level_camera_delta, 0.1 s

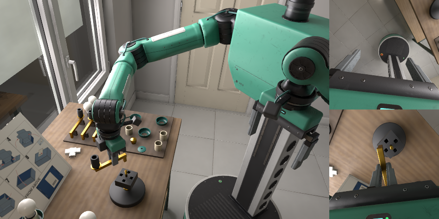R -149 665 588, 1 100 0, 60 -1 -80, 11. L 260 397 406, 0 100 0, -54 0 84, 110. Base. Camera 840, 2 60 80, 100 -4 0

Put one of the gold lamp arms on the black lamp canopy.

R510505461499461501489 L500500500 B500500500
